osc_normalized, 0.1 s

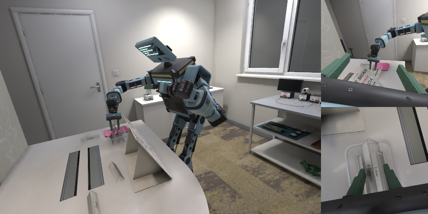R 579 -125 99, 21 41 -89, 97 -22 13, 42. L 459 275 423, 13 -99 -7, -92 -9 -39, 110. Base. Camera 969 984 580, -58 -76 -29, -78 62 -8

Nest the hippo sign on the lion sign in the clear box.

[0.014, -0.006, -0.001, 0.000, 0.000, 0.000, 0.27, 0.000, 0.000, 0.000, 0.000, 0.000, 0.000, -1.00, 0.000, 0.000, 0.000]
